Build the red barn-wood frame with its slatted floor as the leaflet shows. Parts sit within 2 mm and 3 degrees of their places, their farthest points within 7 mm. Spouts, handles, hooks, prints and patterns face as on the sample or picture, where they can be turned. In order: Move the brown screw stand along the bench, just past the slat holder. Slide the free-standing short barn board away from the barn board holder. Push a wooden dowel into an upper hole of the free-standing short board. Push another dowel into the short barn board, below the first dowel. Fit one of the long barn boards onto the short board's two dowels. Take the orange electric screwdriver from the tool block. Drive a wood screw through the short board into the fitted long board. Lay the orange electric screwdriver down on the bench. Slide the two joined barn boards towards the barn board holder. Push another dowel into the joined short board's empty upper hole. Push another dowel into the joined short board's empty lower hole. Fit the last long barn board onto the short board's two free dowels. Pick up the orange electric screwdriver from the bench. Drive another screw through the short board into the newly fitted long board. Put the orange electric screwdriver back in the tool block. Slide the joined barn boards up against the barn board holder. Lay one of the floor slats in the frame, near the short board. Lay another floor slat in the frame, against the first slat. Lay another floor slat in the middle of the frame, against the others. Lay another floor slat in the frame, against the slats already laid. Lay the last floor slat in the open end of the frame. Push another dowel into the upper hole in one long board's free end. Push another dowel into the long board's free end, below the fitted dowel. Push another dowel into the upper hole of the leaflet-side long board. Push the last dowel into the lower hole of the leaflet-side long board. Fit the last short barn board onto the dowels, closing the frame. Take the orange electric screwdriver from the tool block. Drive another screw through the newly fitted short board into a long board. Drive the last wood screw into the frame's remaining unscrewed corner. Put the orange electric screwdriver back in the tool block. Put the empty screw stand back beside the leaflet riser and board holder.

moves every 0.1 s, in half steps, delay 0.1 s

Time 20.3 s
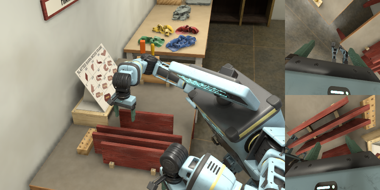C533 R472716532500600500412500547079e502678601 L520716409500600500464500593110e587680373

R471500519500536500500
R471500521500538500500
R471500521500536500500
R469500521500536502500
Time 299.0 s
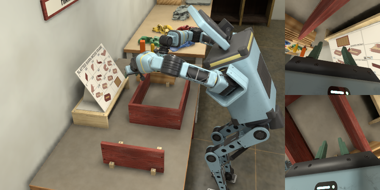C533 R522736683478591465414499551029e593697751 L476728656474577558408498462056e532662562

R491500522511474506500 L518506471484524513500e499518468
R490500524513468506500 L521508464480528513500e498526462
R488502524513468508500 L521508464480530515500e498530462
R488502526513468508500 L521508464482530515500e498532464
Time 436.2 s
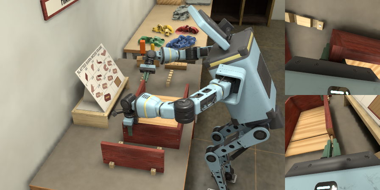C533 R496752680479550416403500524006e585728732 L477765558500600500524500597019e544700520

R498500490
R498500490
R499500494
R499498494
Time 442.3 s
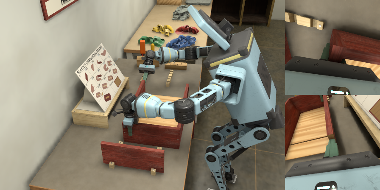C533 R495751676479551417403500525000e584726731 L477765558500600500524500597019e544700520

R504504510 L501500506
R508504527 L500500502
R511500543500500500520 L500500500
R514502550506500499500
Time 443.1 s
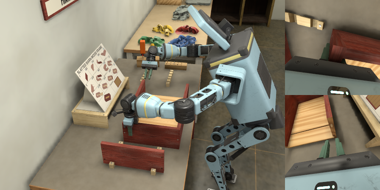C533 R501753692480561424403500525020e588725739 L477765558500600500524500597019e544700520

R535512575535500492500
R535512575535500490500
R535510575535500490500
R535508575535498492500
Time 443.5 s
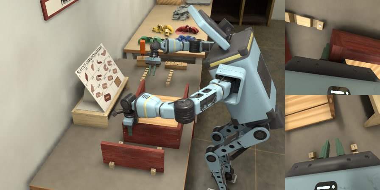C533 R509755709485580442403500525020e594719748 L477765558500600500524500597019e544700520

R535510575535498492500
R535510577537500490500e518468525
R535510577537500490500
R533506578535500492500
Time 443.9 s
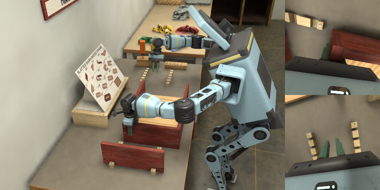C533 R517757726491594466403499524020e598713754 L477765558500600500524500597019e544700520

R535506577535500492500
R535506577535500490500
R535506577535500490500
R535506577535500490500e521478517
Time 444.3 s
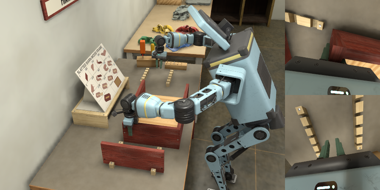C533 R525758743497600492403499524020e602709759 L477765558500600500524500597019e544700520

R535504577535498492500
R535502577535498492500
R535502575535500490500
R535502575535500490500
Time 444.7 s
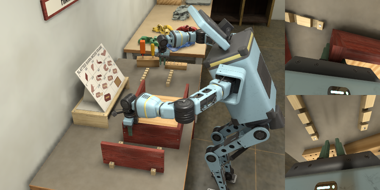C533 R533759760504598519403499523020e607705763 L477765558500600500524500597019e544700520

R535502575535500492500
R531502568531500493500
R525500555525500494500e511490508
R516500538517500495500
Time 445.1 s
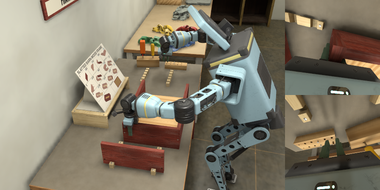C533 R541760776510590542403500523020e611704765 L477765558500600500524500597019e544700520

R510500523512500496500
hold
R500500502
hold
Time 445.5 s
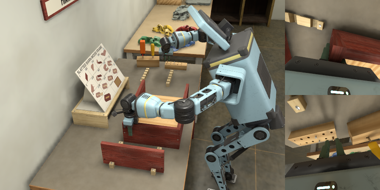C533 R543760780512587549403500523020e612703766 L477765558500600500524500597019e544700520

hold
R499504504
R502508510
R503514518
R506520525
R506524527
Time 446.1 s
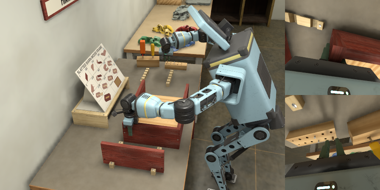C533 R543761782512587549403500523020e612704766 L477765558500600500524500597019e544700520

R504524526
R503522518
R501518508
R500514502
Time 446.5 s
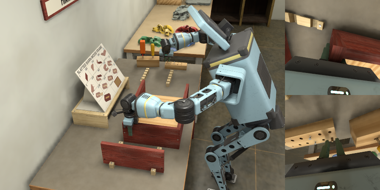C533 R544766787512587548403500523020e614706767 L477765558500600500524500597019e544700520

R498510500
hold
hold
R500504500500500500480
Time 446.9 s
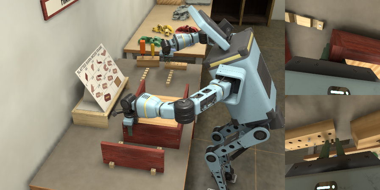C533 R544768788512587549403500523020e614707767 L477765558500600500524500597019e544700520

hold
hold
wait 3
R500500500
R500494500
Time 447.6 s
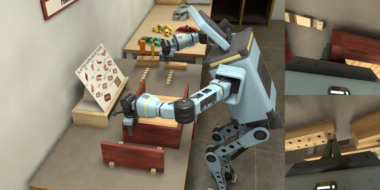C533 R544768788511586549403500523006e614707767 L477765558500600500524500597019e544700520

R500482500
R498472498
R496470490498500500500
R491470481492500501500
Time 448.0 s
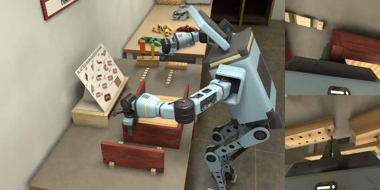C533 R544764787511587548403500523006e614705767 L477765558500600500524500597019e544700520

R481476460485500505500
R472484438475500506500e482490491
R465490423469500507500
R462490417465500508500
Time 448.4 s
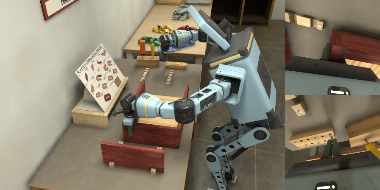C533 R539759777508593535403500523006e612703766 L477765558500600500524500597019e544700520

R462494413465500508500
R459492411463502510500
R461492411463502508500
R461494411465500508500e479504483
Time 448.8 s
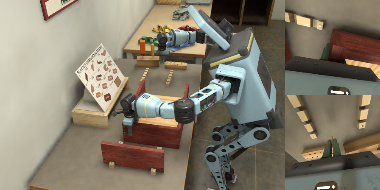C533 R531757758501600509403499524006e607705763 L477765558500600500524500597019e544700520

R460496413465500510500
R459494411463500510500
R461498411463500508500
R461498409465500508500
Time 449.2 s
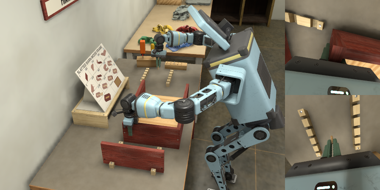C533 R522756738495598482403499524006e602707759 L477765558500600500524500597019e544700520

R459496411465500508500
R460496413465500510500
R461498411463500510500e480522475
R462496413463500508500
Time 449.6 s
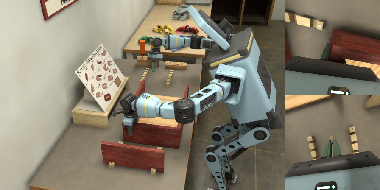C533 R513755718489589456403499524006e596713753 L477765558500600500524500597019e544700520

R460496413465500508500
R462498413465502508500
R465510421465502508500
R468524428465500510500
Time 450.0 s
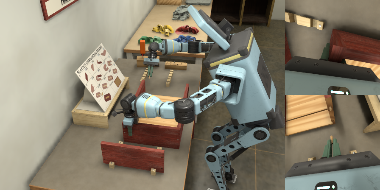C533 R504754699484573434403500524006e591719745 L477765558500600500524500597019e544700520

R472538438465500510500
R476544449469500507500
R484536464479500506500
R490524477487502504500
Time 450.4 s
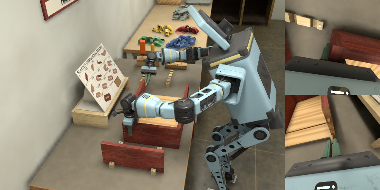C533 R499763687480554418403500524006e587729734 L477765558500600500524500597019e544700520

R496512490
R500504498498500500500
hold
hold
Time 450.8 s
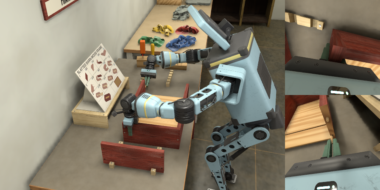C533 R498765685479550416403500525006e587732731 L477765558500600500524500597019e544700520

hold
hold
R498500500
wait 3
R498502498
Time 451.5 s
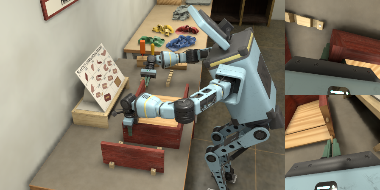C533 R498765685479550416403500525006e586732731 L477765558500600500524500597019e544700520

R497508496
R496516490
R496522487
R495524485
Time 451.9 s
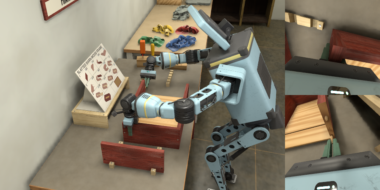C533 R497767684479550416403500525006e586732730 L477765558500600500524500597019e544700520

R495522485
R496516488
R499510492500498500500
R499506496
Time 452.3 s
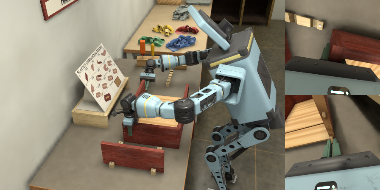C533 R496771681479550416403500524006e585734726 L477765558500600500524500597019e544700520

hold
R497500496
R497500494
R498500490
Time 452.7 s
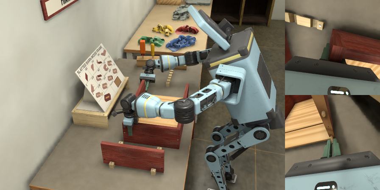C533 R496771680479550416403500524006e584733725 L477765558500600500524500597019e544700520

R498500490
R496500490
R497500492
R496500490
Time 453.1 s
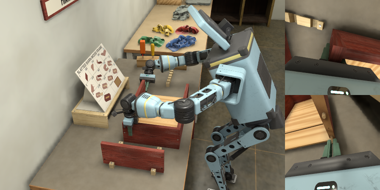C533 R496771679480550416403500524006e584733724 L477765558500600500524500597019e544700520

hold
hold
R497500494
R500500500
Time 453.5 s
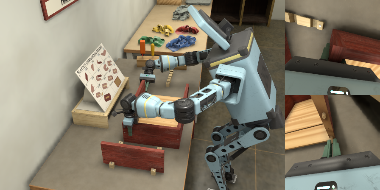C533 R496771679480550416403500524006e583733724 L477765558500600500524500597019e544700520

R501500504
R501502506
L500500498
R500500500
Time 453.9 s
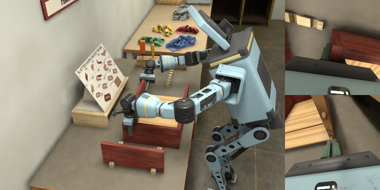C533 R496772679480550416403500524006e584733724 L477765558500600500524500597019e544700520

R499500494
R499500492e498496502
R498500490e498494502
R497500492
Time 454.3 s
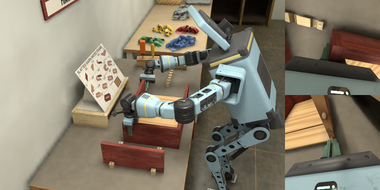C533 R496772678479550416403500524006e584733724 L477765558500600500524500597019e544700520

R499500492
R499498494
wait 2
R499498492
R498498490
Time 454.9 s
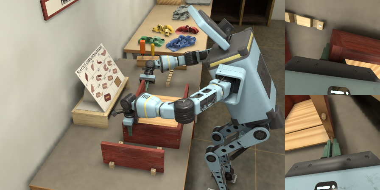C533 R496772678479550416403500524006e583733724 L477765558500600500524500597019e544700520

R498498488
R498498488
R499498494
R499498496500500500510
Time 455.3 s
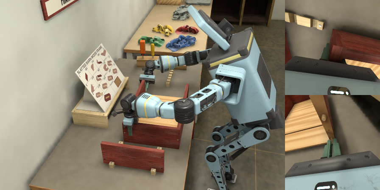C533 R495772677479550416403500524006e583733724 L477765558500600500524500597019e544700520

R500498498500500500509
hold
hold
hold
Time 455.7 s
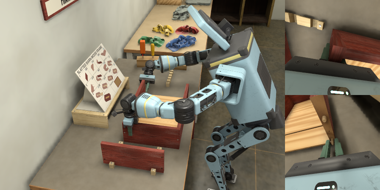C533 R495771676480550416403500524015e583733724 L477765558500600500524500597019e544700520

R500500502
R501500506
R502498510
R504498513
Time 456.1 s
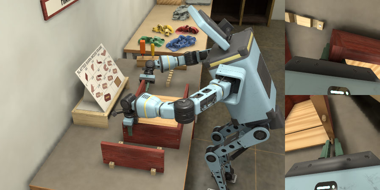C533 R496771677479550416403500524015e583733724 L477765558500600500524500597019e544700520

R505496515
R505496515
R502496512
R501498508
